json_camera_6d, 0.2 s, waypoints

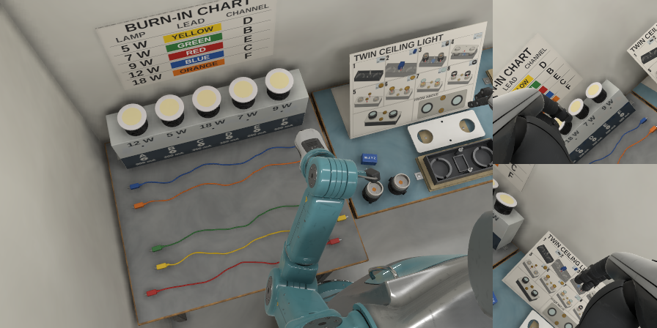R 526 -84 1075, 1 36 93, -27 -90 35, 96, tips 15 -12 123, 21 106 124, 4 106 125. L 130 -5 1033, 1 36 93, 27 90 -35, 72, tips 15 12 123, 16 -105 124, 6 -44 74. Base. Camera 1445, -1 -36 -93
{"right": {"position": [0.526, -0.084, 1.075], "rotation": [-0.963, 0.254, -0.088, -0.269, -0.899, 0.346], "gripper": 0.096, "thumb": [0.015, -0.012, 0.123], "index": [0.021, 0.106, 0.124], "middle": [0.004, 0.106, 0.125]}, "left": {"position": [0.130, -0.005, 1.033], "rotation": [0.963, -0.254, 0.088, 0.268, 0.899, -0.346], "gripper": 0.072, "thumb": [0.015, 0.012, 0.123], "index": [0.016, -0.105, 0.124], "middle": [0.006, -0.044, 0.074]}, "base": [0.000, 0.000, 0.000]}

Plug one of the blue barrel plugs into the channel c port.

{"right": {"position": [0.526, -0.084, 1.076], "rotation": [-0.963, 0.254, -0.088, -0.269, -0.899, 0.346], "gripper": 0.096, "thumb": [0.015, -0.012, 0.123], "index": [0.021, 0.106, 0.124], "middle": [0.004, 0.106, 0.125]}, "left": {"position": [0.130, -0.005, 1.033], "rotation": [0.963, -0.253, 0.088, 0.268, 0.899, -0.346], "gripper": 0.072, "thumb": [0.015, 0.012, 0.123], "index": [0.016, -0.106, 0.124], "middle": [0.006, -0.044, 0.074]}, "base": [0.000, 0.000, 0.000]}
